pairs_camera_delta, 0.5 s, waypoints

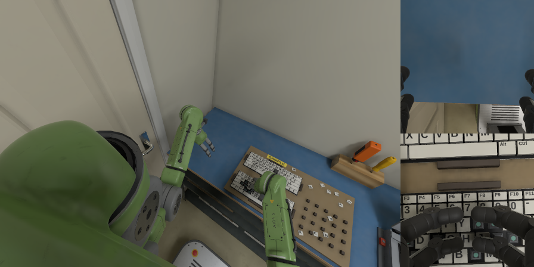R 304 276 764, 22 40 89, 80 45 -39, 7, tips 18 -11 131, 18 12 131, -18 13 130, -18 -12 130. L -5 63 812, 12 52 85, 81 44 -38, 126, tips 18 74 147, 18 -74 147, -18 -74 147, -18 74 147. Base. Camera 788, 0 -66 -75

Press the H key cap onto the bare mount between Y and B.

R: position x=+0 y=+8 z=+9 grip=-6 thumb thumb_x=+0 thumb_y=+1 thumb_z=-1 index index_x=+0 index_y=-3 index_z=-2 middle middle_x=+0 middle_y=-3 middle_z=-1 ring ring_x=+0 ring_y=+3 ring_z=-1 | L: position x=+0 y=+0 z=+0 rotation rx=+0.1 ry=-0.1 rz=+0.1 | base forward=+0 left=+1 turn_left=+0.0
